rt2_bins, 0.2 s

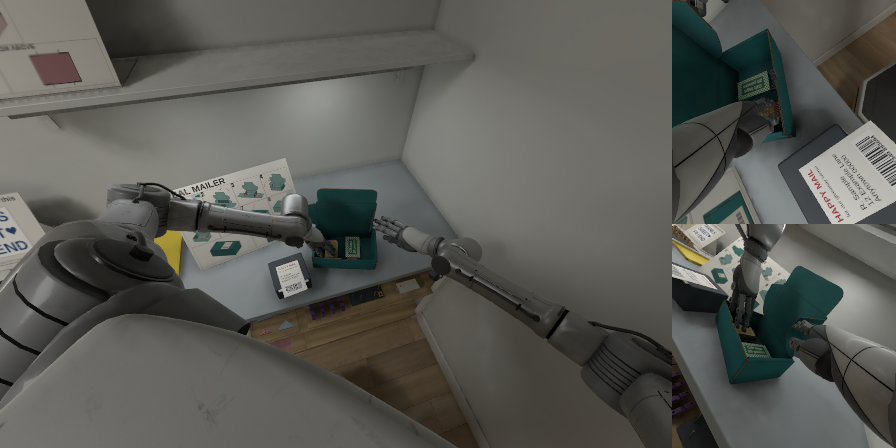R 612 70 104, 10 32 -94, 28 90 34, 39, tips 30 105 101, 33 155 104, 5 166 110, -19 157 105. L 457 344 69, -34 32 -89, -66 59 46, 40, tips 31 -105 101, 29 -155 104, 4 -168 108, -18 -153 110. Base. Head 28 52. Camera 119 36 818, 54 29 -79, 47 -88 0

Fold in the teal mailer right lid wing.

0 116 144 128 128 129 128 157 128 128 128 127 128 127 128 128 128 128 128 128 128 128 128 128 128 128 194 128 128 128 128 128 128 128 128 128 128 128 128 128 128 128 128 128
